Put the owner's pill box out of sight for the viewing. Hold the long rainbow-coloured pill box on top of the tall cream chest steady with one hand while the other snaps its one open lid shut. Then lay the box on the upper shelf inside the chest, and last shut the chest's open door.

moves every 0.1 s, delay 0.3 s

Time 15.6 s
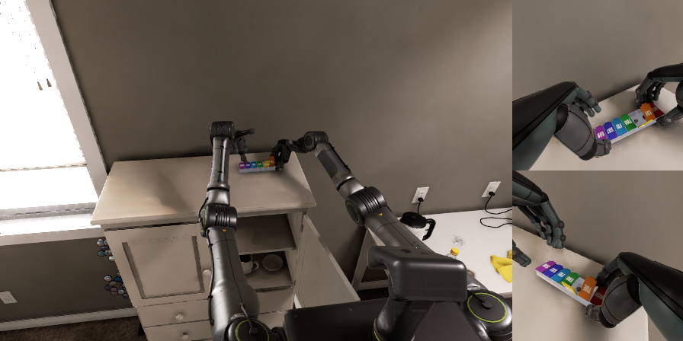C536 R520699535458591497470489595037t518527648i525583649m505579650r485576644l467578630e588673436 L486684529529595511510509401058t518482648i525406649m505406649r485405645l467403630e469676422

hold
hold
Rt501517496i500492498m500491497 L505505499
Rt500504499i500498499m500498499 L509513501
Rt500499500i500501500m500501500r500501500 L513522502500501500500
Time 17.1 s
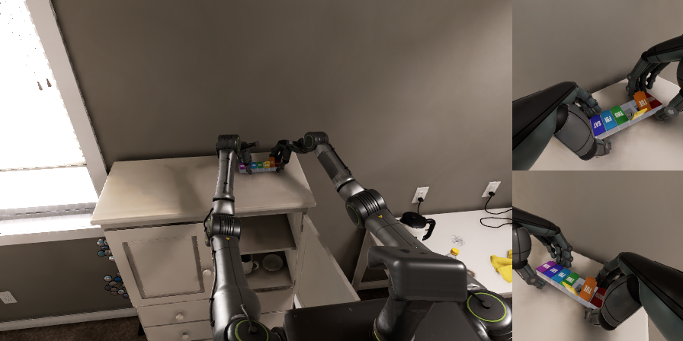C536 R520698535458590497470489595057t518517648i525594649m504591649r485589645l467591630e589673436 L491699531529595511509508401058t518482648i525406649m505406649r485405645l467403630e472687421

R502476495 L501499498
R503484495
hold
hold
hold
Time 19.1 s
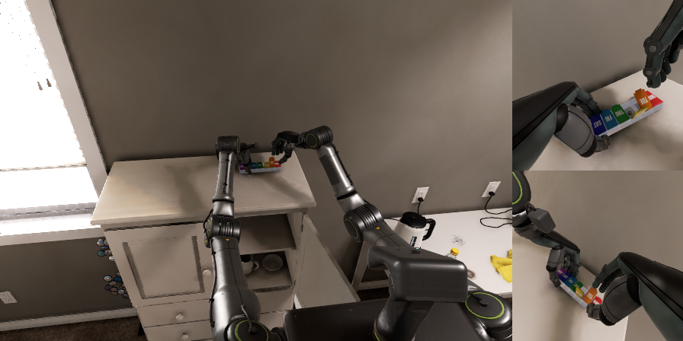C536 R521680521470593519457469584028t518531648i525577649m505577649r485580644l468583630e589690433 L490699530529595511509509401039t518474648i525417649m505418649r485419645l467418630e472687421

R491521491t500505500i500495500m500495500r500496500l500494500 Lt502472492
R490523497t500505500i500495500m500495500r500496500l500494500
R491523504t500505500i500495500m500495500r500496500l500494500
R492516511t500505500i500495500m500495500r500496500l500494500
R493509518t500505500i500495500m500495500r500496500l500494500
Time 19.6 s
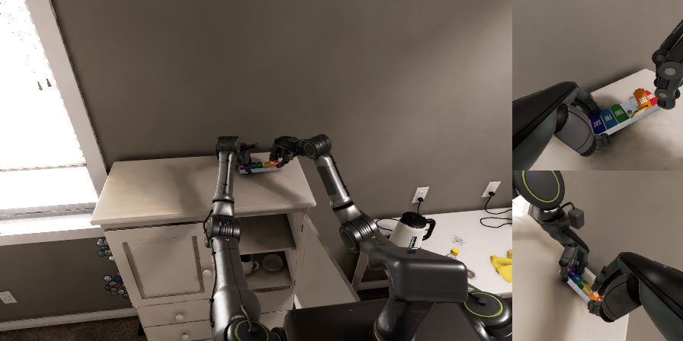C536 R518685516473593527452463580014t518538648i525570649m505570649r485574644l467574630e585699429 L490700530529595511509509401036t518472648i525417649m505418649r485419645l467421630e472687421

R495503522t500505500i500495500m500495500r500496500l500494500
R496500523t500505500r500496500
R496500522t500505500r500496500
R496500521t500505500r500495500
R495502519t500506497i500496498m500498499r500496500
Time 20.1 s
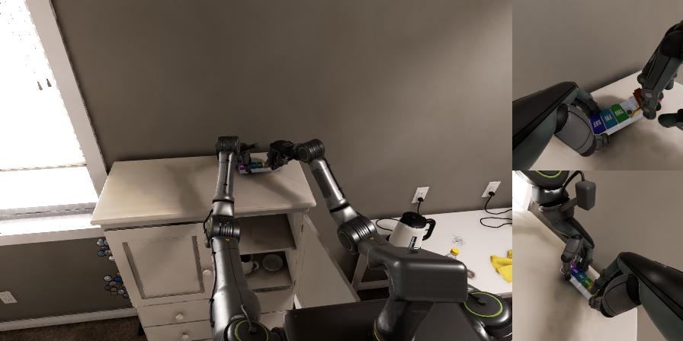C536 R515690522474593526451464580001t518544648i525563650m505563649r485568644l467566630e584697430 L490700530529595511509509401036t518472648i525417649m505418649r485419644l467421630e472687421

R494503517t501515494i499491496m501496498
R493504514t502516494i499490496
R493505512t501508497i499494498m500499499
R494506508t501502500i500497499m500501500
R496507504t500500499i500498499
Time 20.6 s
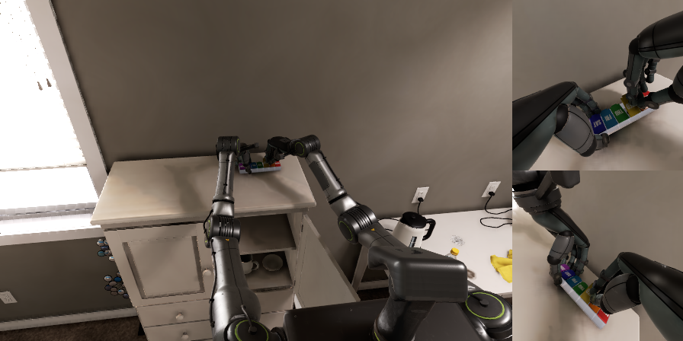C536 R512692532474593526451464580000t518550647i525561649m505559648r485562644l467564630e583685432 L490700530529595511509509401036t518472648i525417649m505418649r485420644l467421630e472687421

R496507500t501511496i499493497m500498499
R497506498t503522491i498487495m500494498
Rt504526489i498484494m500493497
R500505498t504524490
Ri499483493
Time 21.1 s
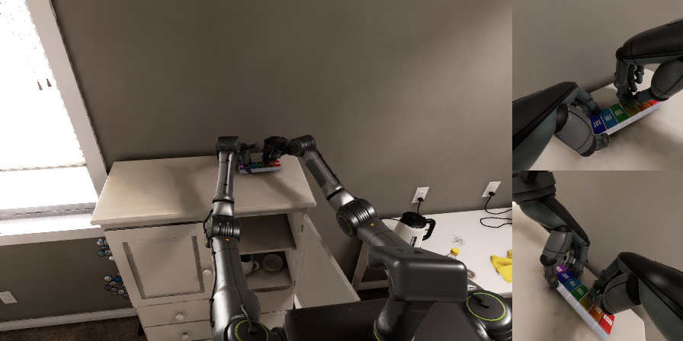C536 R510694535473593527452463579000t517551646i525562649m505560648r485562644l467564630e581681432 L490700530529595511509509401036t518472648i525417649m505418649r485419644l467421630e472687421

hold
hold
R502497498
R504490499 Lt500473492i500516496m501509497
R511487500
R518487500t505521490m501494497
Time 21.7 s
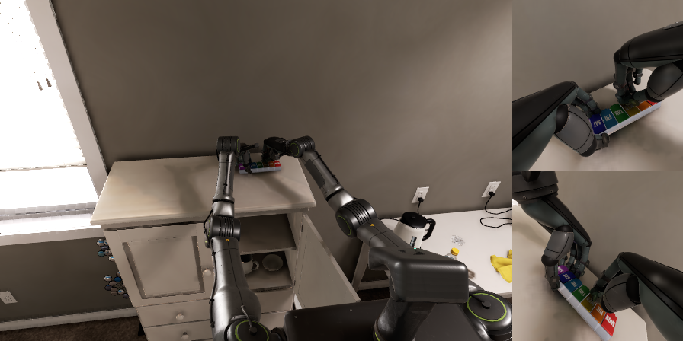C536 R509694535473593527452463579000t516554646i523563650m504559648r485562644l467564630e581681432 L490700530529595511509509401036t518472648i525417649m505418649r485419644l467421630e472687421

R520495500
R517503500t505522490
R512508499t504519491i501485493m501495497 Lt500475494i499514497m500507498
R507509499t503511495i501490496m500497499 Lt500481495i499511497m500506498r500502500
R503509498t502502498i501495498m500499500 Lt500479495i499512497
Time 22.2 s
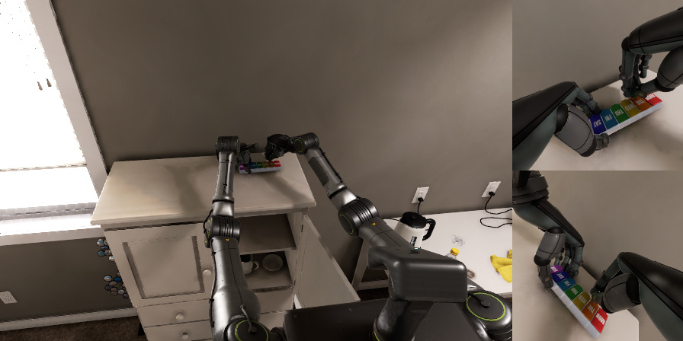C536 R514692536473593527452463580000t516553646i523562650m505559648r485562644l467564630e584682433 L490700530529595511509509401036t518472648i525417649m505419649r485419644l467421630e472687421

R502508498t500497500i500498500m500501501 Lt500476494i500513497m500507498
Ri500499500m500501500 Lt501473492i500515496m500508497r500503499
R502505497t501502499i500496499m500500499 Lt501475494i500514497
Rt502512495i499490496m500496498 Lt500481495i499511497m500506498r500502499
Rt503521491i498484493m501493497
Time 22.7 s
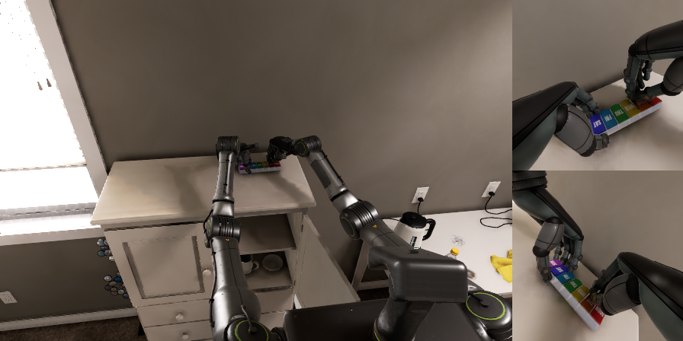C536 R515694536473592527452463579000t517552645i526563650m505560649r485562644l467564630e585685433 L490700530529595511509509401037t518472648i525417649m505418649r485419645l467421630e472687421

R501504498t503517493i498484494r500496500l500496500
Rt502512496i498488496m501494498 Li500511498r500501500
R501500497t502506498i498491497m500496499 Lm501506498
R502492497t501501500i498494498m500497500
R503480496t501501501i498494498
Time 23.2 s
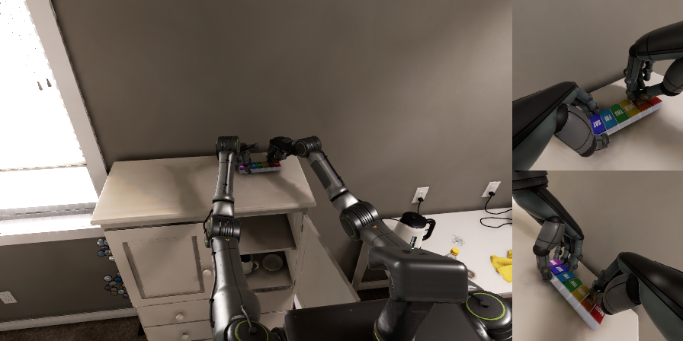C536 R515695536473592527452463579000t517554645i527561650m505560648r485559645l467561630e585685433 L490700530529595511509508401037t518472648i524417649m504418649r485419644l467421630e472687421

R506466495i498496498m500499499r500503500l501504500
R516460492t502505499i499495498 L502495498t500477495i500512497m500507498r500502500
R533467489499499500500t502504499i499496498 L502488498t501474493i500514496
R549480486499498500500t502505498i499494497 L501479494t500480495i500511497m500506498
R563494484498497500500t502507498i499492497m501498499 L501472486
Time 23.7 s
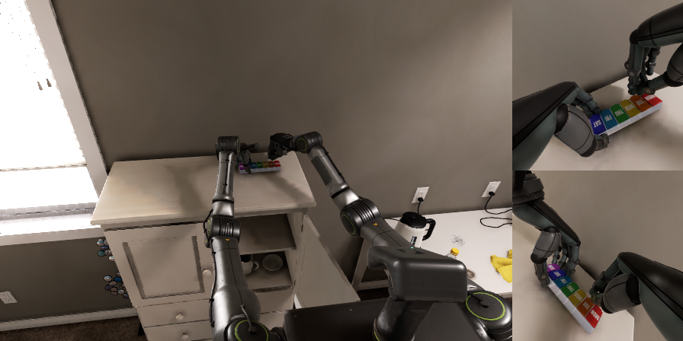C536 R517687535473593527452463580000t517552647i525562650m504560649r485560644l468562630e586681434 L490700530529595511509508401037t518472648i525417649m505418649r485419644l467421630e472687421

R570503482498496500500t502508497i499491497 L500472474
R573508481497496500500t502505498i499493497 L497479461t501477494i499512497m500507498
R570509482497496500500t501498500i500496499m500499500 L495486452t501475493i499514496m500508497r501503499
R564509483497496500500i500497499 L493491448t501472492i499515496
R553507486 L494494452
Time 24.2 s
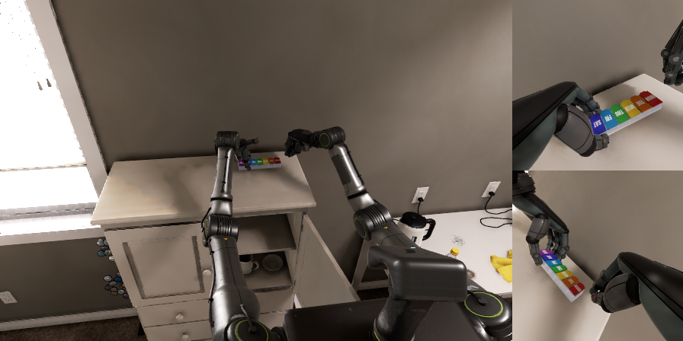C536 R540683529472593525449464578000t517553646i525563650m505560649r485561644l468564630e602693436 L489691524529595511509509401037t518472648i525417649m505418649r485419645l467421630e469688420

R541506489498497500500 L495495461
R528504493m500500499 L497497473
hold
hold
L500499497
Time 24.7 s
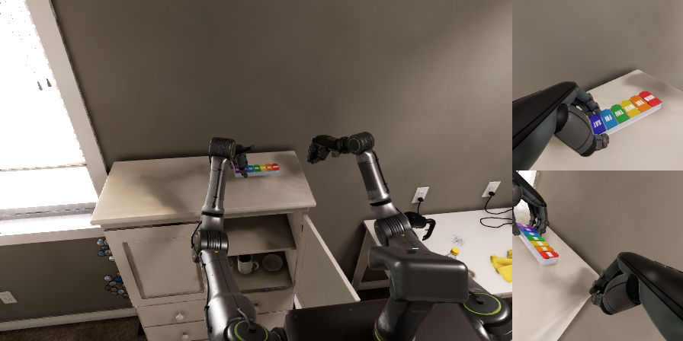C536 R560686523471593522447466577000t517551647i526562650m505560649r485561644l468564630e619701436 L486688507529595512509510401036t518472648i525418649m505419649r486420644l467421630e460699415

R501499498t500499500i500498499
hold
hold
hold
R501499499
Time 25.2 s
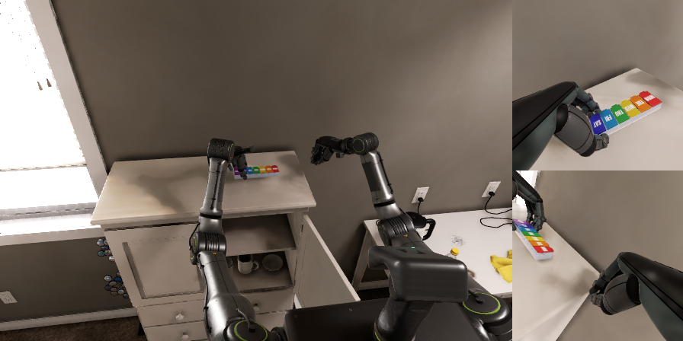C536 R561687523471593521446466577000t517551646i526562650m505560649r485561644l468564630e621701436 L486688506529595511509509401036t518472648i525418649m505419649r486420644l467421630e460699414

R500499501 L500498499
R499499501
hold
hold
hold
R506502494500498500500r500501500 L500499490
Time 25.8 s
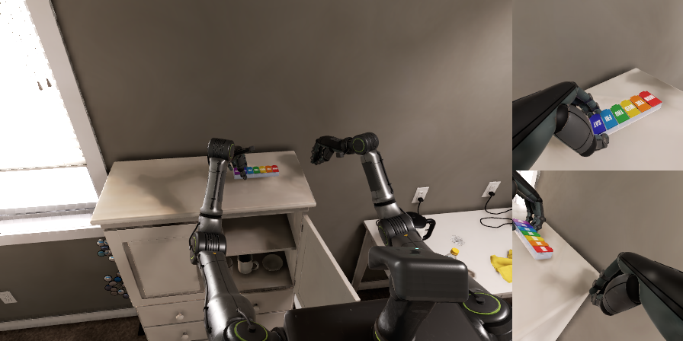C536 R561687523471593521446466577000t517550646i526562650m505560649r485561644l468564630e621701436 L486688506529595511509508401036t518472648i525418649m505419649r486420644l467421630e460699414

R514506489500494501500t500491502i500507502m500508502r500509502l498508502 L499499481
R525514481500489502500t500471504i501527504m499528504r500523503l496527503 L499500467501500500500
R534520473501485503500t501461503i502540502m500540502r499544501l498542499 L499500455
R542527466501482504500t500459500i499536499m500538499r501536499l501532498 L499501443501500500500
R546532461501479505500t500474498i498521497l502518496 L498501434501500500500
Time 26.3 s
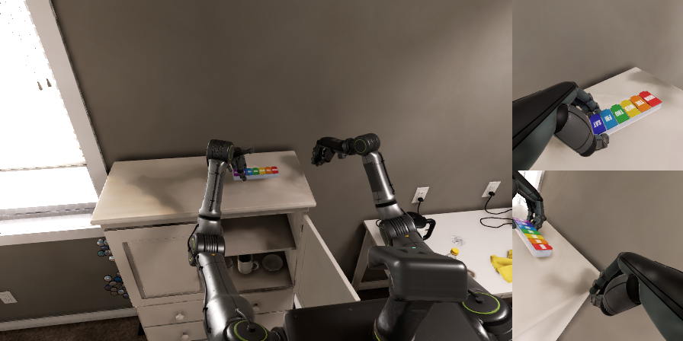C536 R564688521469593519442466574011t517541648i526570652m505569651r485570646l465573633e625703435 L485688502529595511509509401036t518472648i525418649m505419649r486420644l467421630e458702413

R546537459500479505500i498512497m500512498r501510498l502510497 L497502430501500500500
R543542458500479505500 L497503428501501500500
R537546457500481504500t501500500i500503499 L497505428501501500500
R532549457500482504500 L497509429
R527552456500484503500l500502499 L499519432500501500500
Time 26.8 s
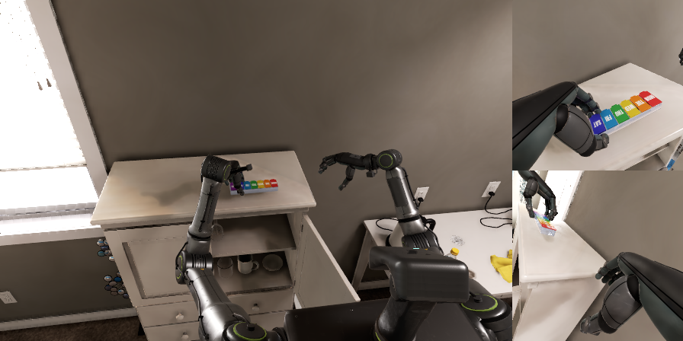C536 R580702505460591512427461555090t517501648i525609650m504609649r485609645l467608629e646716426 L483689477528595515510512401036t518472648i525418649m505419649r486420644l467421630e446712402

R523554456500486503500 L501529438
R520556457500488502500 L504543450500500500500
R516557458500489502500 L506554463
R513559458500491502500 L509563480t502472492r499502500
R510560459500492501500 L510566493
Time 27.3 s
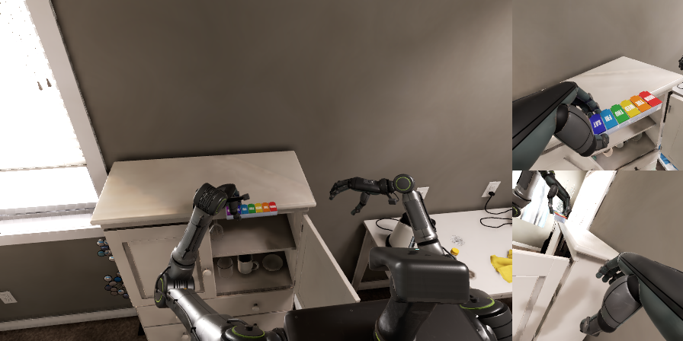C536 R589720489455589505419457539090t518502648i525609649m504610649r485610645l468608629e658728415 L482696453528595517509515402036t518472648i525418649m505419649r486420644l467421630e435719391

R508560459500493501500 L511567503
R506560459500493501500 L511567509499500500500
R506560459500493501500 L510568512
R506559459500493501500 L510567513
R506559459501493501500 L510566514
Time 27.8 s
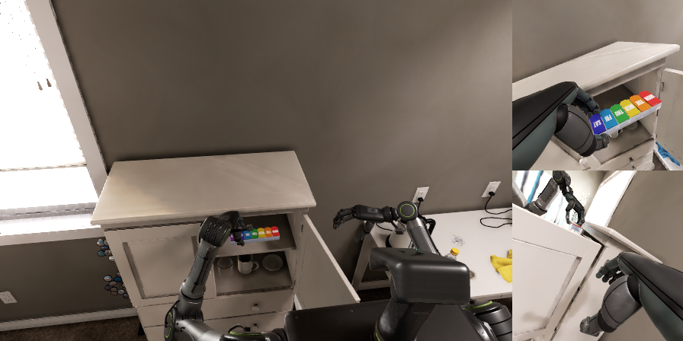C536 R593747471453588500415455528090t518502648i525609649m504610649r485610645l468608629e664746394 L486724448528595516509514401036t518472648i525418649m504419649r484420645l467421630e446747372

R506559459501493501500 L510565516500499500500r501503499
R505560460500493501500 L510562520
R504560461500494501500 L509558524
R501560464500494501500 L508551530501499501500
R499561467500495500500 L507545535502499501500
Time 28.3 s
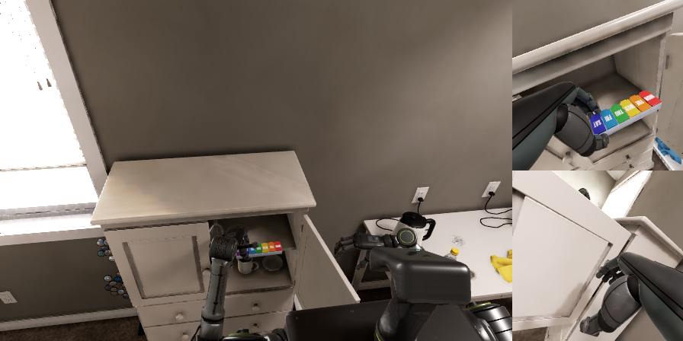C536 R595771454451587496414453519090t518502648i525609649m504610649r485610645l468608629e662758376 L490751455528595515510512401036t518472648i525418649m504419649r485420644l467421630e465762360

R496561472501496500500 L505535541
R493561476501497500500 L503526545503499500500
R490560480500497500500 L502516547503499500500
R488559483 L501509548503498500500
R487556486 L500505548
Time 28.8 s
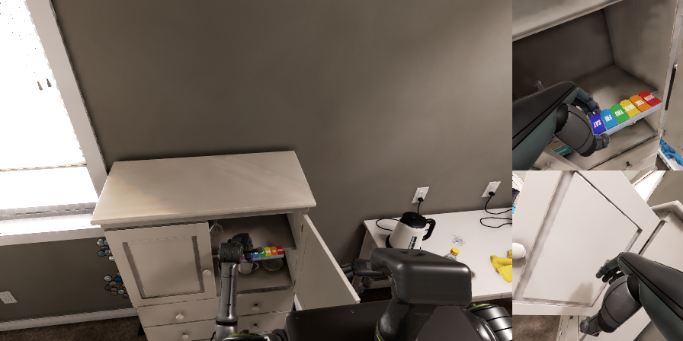C536 R594797442451587494413452513090t518502648i525609649m504610649r485610645l468608629e656766364 L493769469528595516510513401036t518472648i525418649m504419648r485420644l467421630e475764361

R486552490 L499504546
R488541493 L499505538501499500500
R490530495 L499507528499499500500
R495518497501500499500 L498508517497499500500
R497508497 L499508510496499499500
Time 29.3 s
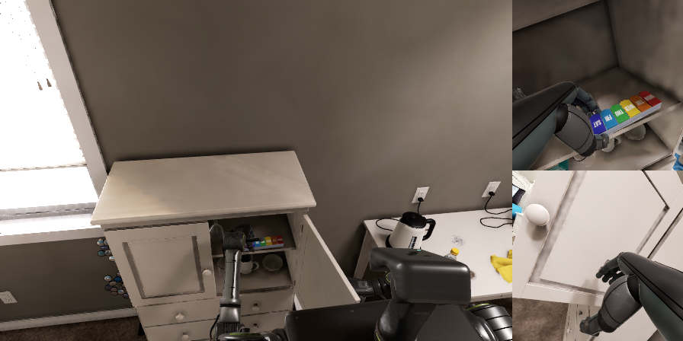C536 R589819437451587492413452512090t518502648i525609649m504610649r485610645l468608629e647769362 L495774488528595517511515402036t518472648i525418649m504419648r485420644l467421630e477757373

L499508505496500499500
L499506503497500499500
L499504502
hold
hold
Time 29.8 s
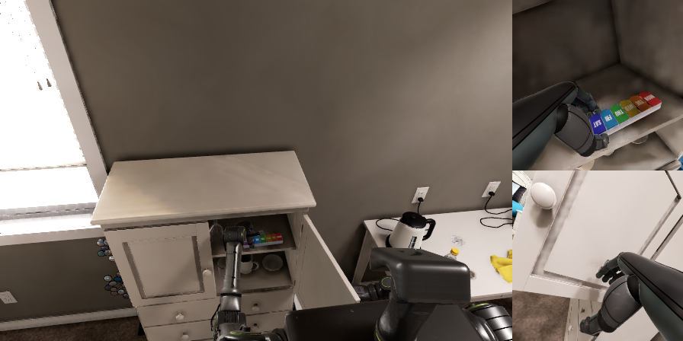C536 R587824437451587493413452512090t518502648i525609649m504610649r485610645l468608629e645769362 L495778493528595513512510401036t518472648i525418649m504419648r485420644l467421630e477754378

hold
hold
hold
R500499500 L499500499
R499499501 L499500500
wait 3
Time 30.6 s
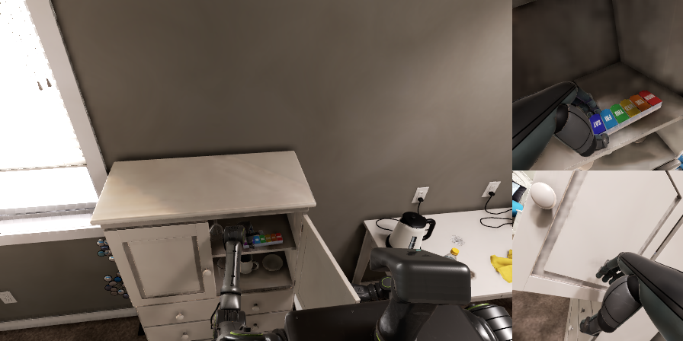C536 R587824437451587493413452512090t518502648i525609649m504610649r485610645l468608629e645769362 L494779494529595512512509401036t518472648i525418649m504419648r485420644l467421630e477753379

Lt501479495i500511498m501506499r500502500
Lt500493499i500504500m500502500r500501500
Lt500501500i500499500m500499500r500499500
Ll500499500
Lr500499500l500498500
Lt500501500i500499500m500499500r500498500
Lt500503500i500497500m500497500r500496500l500496500
Lt499507500i500493500m500492500r500493500l500491500
Lt499511500i500490500m500490500r500488500l500486500
Lt499515500i500489500m500489500r500487500l501487500
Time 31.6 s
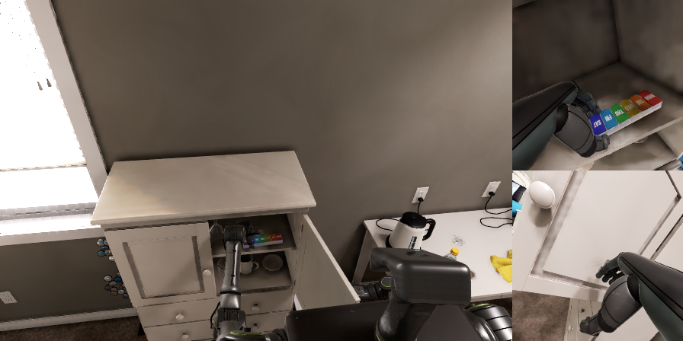C536 R587824437451587493413452512090t518502648i525609649m504610649r485610645l468608629e644769362 L494779494528595512512509401041t519475648i525415649m505417649r485418644l467419630e477753379

Lt499516499i500492500m500491500r500489500l500488500
Lt499514499l500492500
hold
Lt500499500
Lt500494501
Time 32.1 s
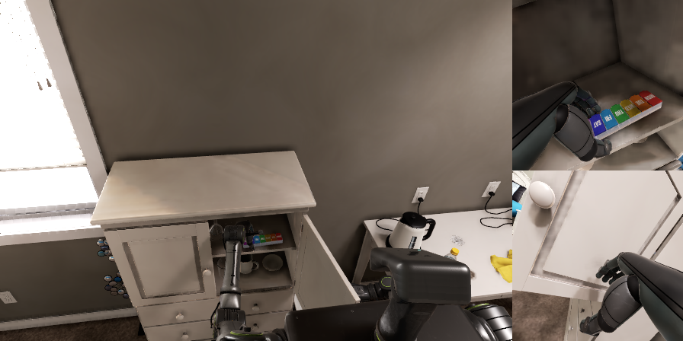C536 R587824437451587493413452512090t518502648i525609649m504610649r485610645l468608629e645769362 L494779494528595512512509401069t518489648i525402649m505403649r485402644l467401630e477753379

Lt500493501
hold
hold
hold
hold
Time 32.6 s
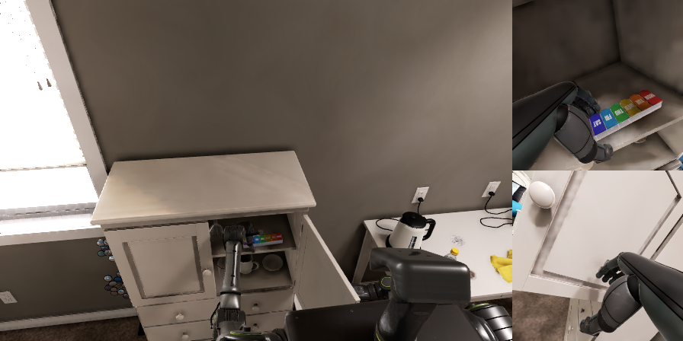C536 R587824437451587493413452512090t518502648i525609649m504610649r485610645l468608629e645769362 L494779494528595512512509401070t517489648i525401649m505401649r485401644l467398630e477753379

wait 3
L500494498502500501500
L500489497505500501500
L500485496508500501500
L500483494509500501500
L502483484509500501500
L504485471507500501500
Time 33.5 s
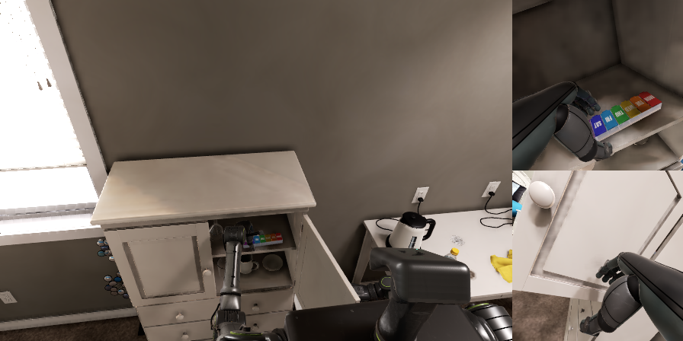C536 R587824437451587493413452512090t518502648i525609649m504610649r485610645l468608629e645769362 L494776494528595516512513402069t518488648i525401649m505401649r485401644l467398630e477754378

L505491455505500501500
L504495444
L495500438
L484504436
L470508439499500500500
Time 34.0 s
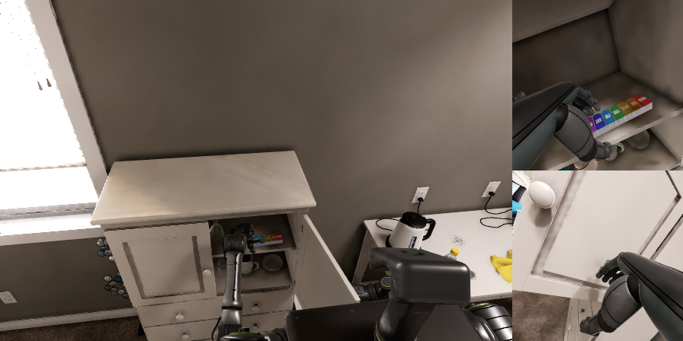C536 R587824437451587493413452512090t518502648i525609649m504610649r485610645l468608629e645769362 L495771482526593525512523403069t518488648i525401649m505401649r485401644l467398630e479762365

L459511443
L452512447
L449513448
L448512449
L448513449499500500500
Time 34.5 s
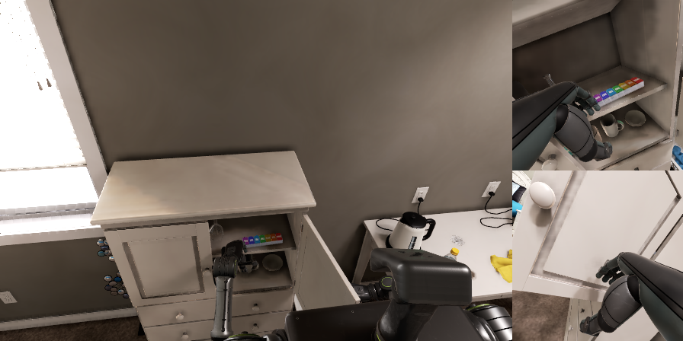C536 R587824437451587493413452512090t518502648i525609649m504610649r485610645l468608629e644769362 L483774459526593526512523404069t518488648i525401649m505401649r485401644l467398630e467769344

L449512450
L449512450
L451511453
L455511456
L463509464
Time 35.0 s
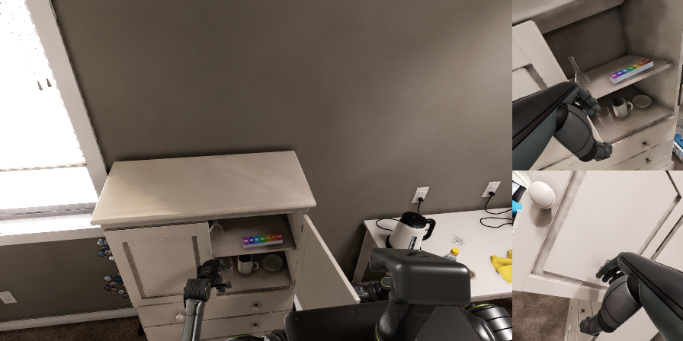C536 R587824437451587493413452512090t518502648i525609649m504610649r485610645l468608629e644769362 L461780440526593525512523403069t518488648i525401649m505401649r485401644l467398630e443763321

L472506472
L484503483
hold
hold
hold
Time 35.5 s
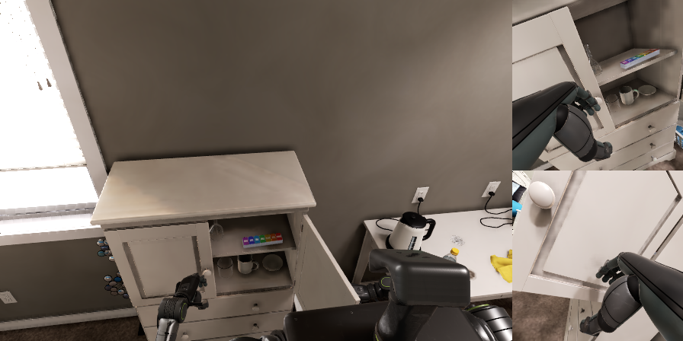C536 R587824437451587493413452512090t518502648i525609649m504610649r485610645l468608629e644769363 L445783427526593525512522403069t517488648i525401649m505401649r485401644l467398630e427754304

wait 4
R501500499
L502499499
hold
hold
hold
R494499498
R488499496
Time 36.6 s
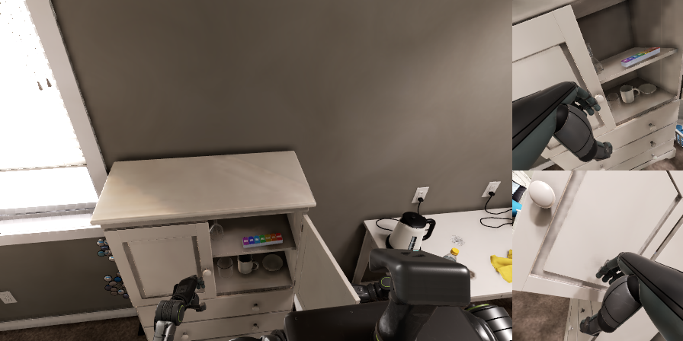C536 R587824437451587493413452512090t518502648i525609649m504610649r485610645l468608629e644769363 L445784426526593525512522403069t518488648i525401649m505401649r485401644l467398630e427753304

R481499494
R478499492
R475499490
R473499490501499501500
R470499490
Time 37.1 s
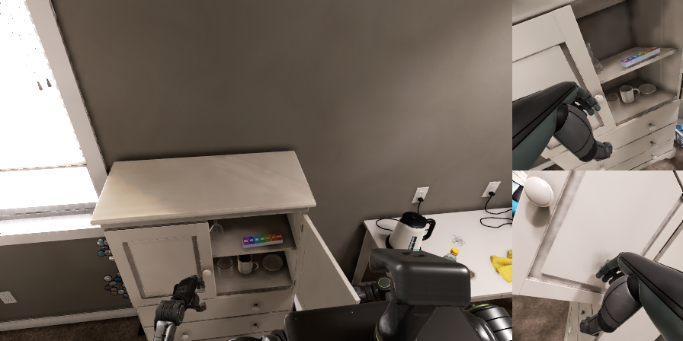C536 R583824436451587493413452512090t518502648i525609649m504610649r485610645l468608629e642770362 L445784426526593525512522403069t518488648i525401649m505401649r485401644l467398630e427753303

R466500491501499501500
R463500492501499501500i500502500
R462500494502500502500i500502500
R462500497502500502500
R463500499502500502500
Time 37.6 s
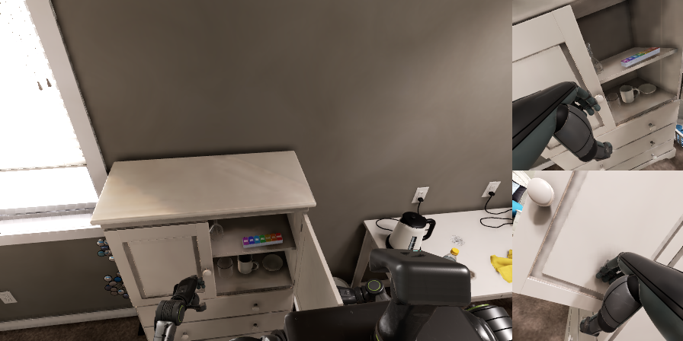C536 R569824433451587493413452510089t518502648i525609649m504609649r485610645l468608629e631772359 L445784426526593525512522403069t518488648i525401649m505401649r485401644l467398630e427753304

R464500502502501502500
R466500503502501503500
R467500505502502503500
R467500507502502503500
R468500509502503503500
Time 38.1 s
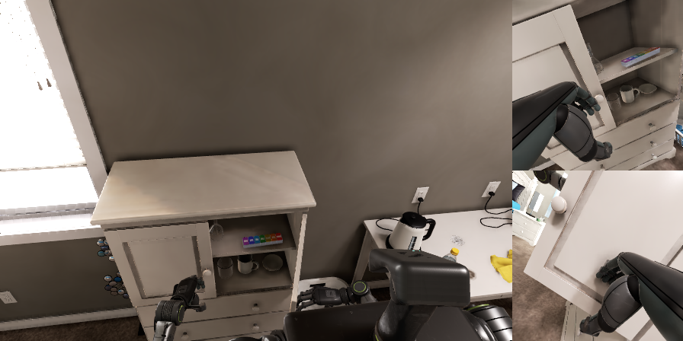C536 R553825434448585496415449509090t518502648i525610650m504609649r485610645l468608629e621772359 L445784426526593525512522403069t518488648i525401649m505401649r485401644l467398630e427753304

R469501510502503503500r500502500
R471501511502504503500
R472500512502504504500r500502500l500502499
R474501513502505504500
R475501515502505504500r500500499l499504498
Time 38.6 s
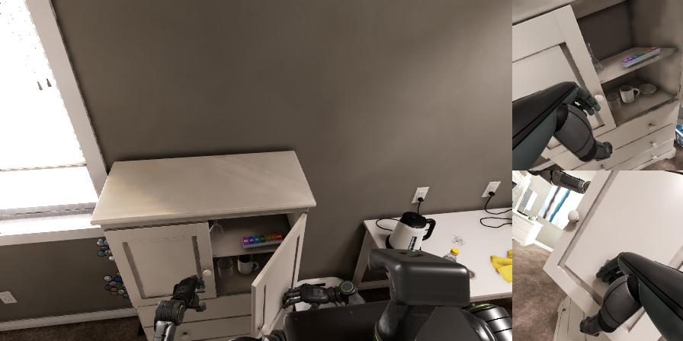C536 R540825438445583500417445511090t518502648i525610650m504609649r485610645l468608629e612770363 L445784426526593525512522403069t518488648i525401649m505401649r485401644l467398630e427753304

R477501515502505503500r500499500l498507498
R479501515502505503500l498508497
R481500515502504503500l498507497
R484500514502504503500
R486500514502504503500l499502499
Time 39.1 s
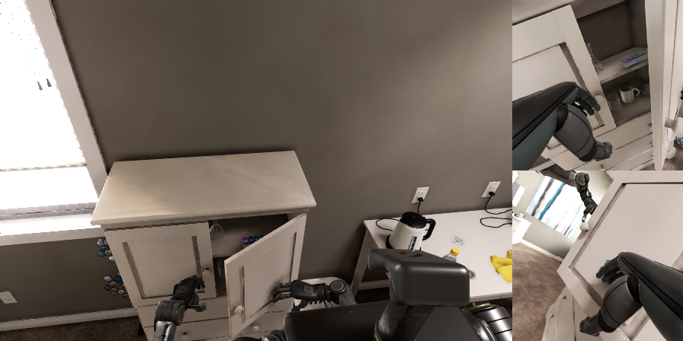C536 R530826445441580506421441515090t518502648i525610650m504609649r485610645l468609629e607767369 L445784426526593525512522403069t518488648i525401649m505401649r485401644l467398630e427753304

R488501512502504503500
R490500512501504503500
R491501511501504502500l499502499
R492500511501504502500
R492500510501504502500l499503499
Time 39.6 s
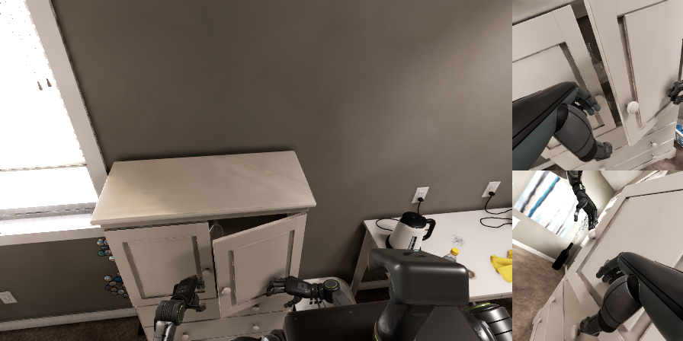C536 R523827451438577511425437518090t518502648i525610650m504609649r485610645l468608629e603764375 L445784426526593525512522403069t518488648i525401649m505401649r485401644l467398630e427753303

R494500509501503502500l499505498
R495499508501503502500l499503499
R496499507l498505498
R497499505501502501500l499504499
Rl499503499
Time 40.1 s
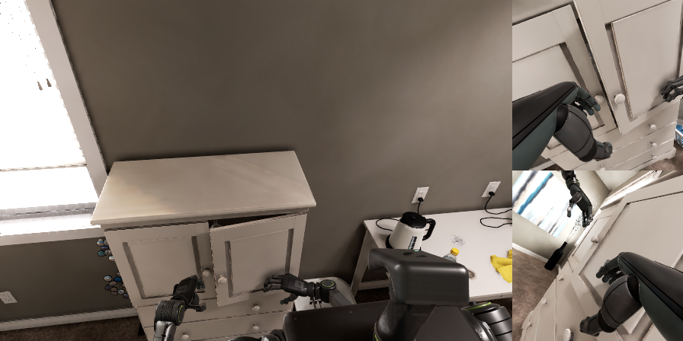C536 R520827456436575515427434521090t518502648i525610650m504609649r485610645l468608629e601761381 L445784426526593525512522403069t518488648i525401649m505401649r485401644l467398630e427753303

Rl499503499
hold
hold
hold
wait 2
R502498499
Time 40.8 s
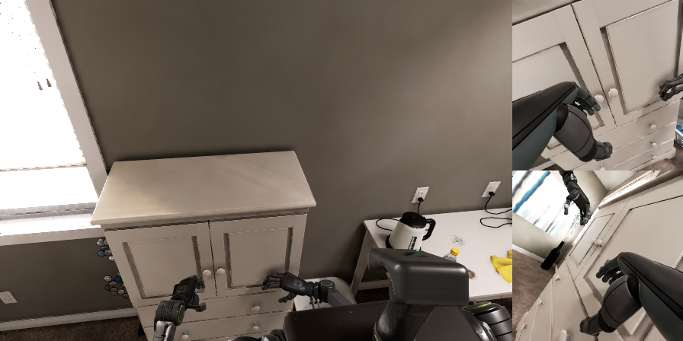C536 R519827458436575516428434522090t518502648i525610650m504609649r485610645l467612628e601760382 L445784426526593525512522403069t518488648i525401649m505401649r485401644l467398630e427753303

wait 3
R506497494500500499500
R512495489499501498500
R519493482499502497500
R524490477499503496500
R529488473498504494500
R534487469498505493500
R536487467498505493500
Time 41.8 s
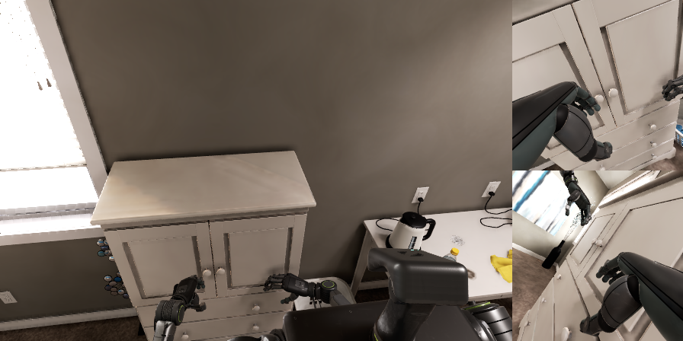C536 R523826454438577516427436523090t518502648i525610650m504610649r485610645l467612628e603766371 L445784426526593525512522403069t518488648i525401649m505401649r485401644l467398630e427753303

R537487467498505493500i500499500
R534488470498504494500
R528491475498503495500
R520494482498502496500
R512496489499501498500
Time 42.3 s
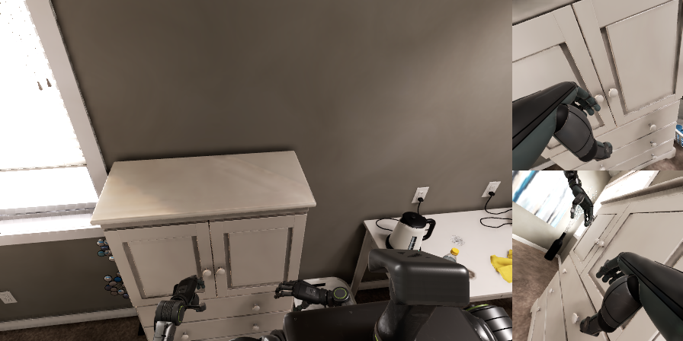C536 R536821441447583518423444530090t518502648i525610649m504610649r485610645l467612628e607773347 L445784426526593525512522403069t518488648i525401649m505401649r485401644l467398630e427753304

hold
hold
hold
hold
hold
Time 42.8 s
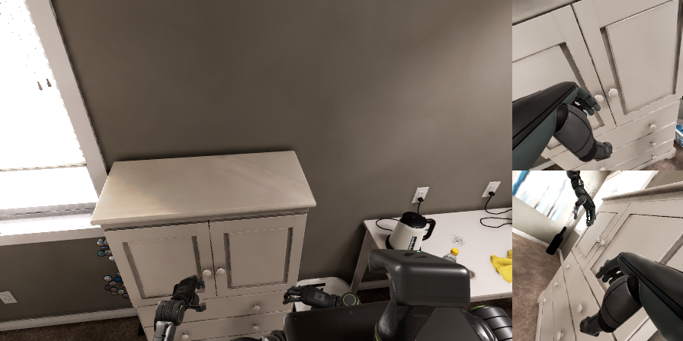C536 R542819435451585518421448533090t518502648i525609649m504610649r485610645l467612628e608774340 L445784426526593525512522403069t518488648i525401649m505401649r485401644l467398630e427753304

hold
hold
hold
hold
hold
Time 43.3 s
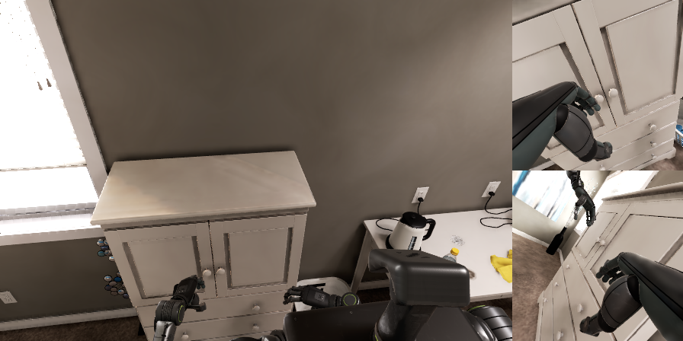C536 R543819435451585518421448533090t518502648i525609649m504610649r485610645l467612628e608774341 L445784426526593525512522403069t518488648i525401649m505401649r485401644l467398630e427753304

hold
hold
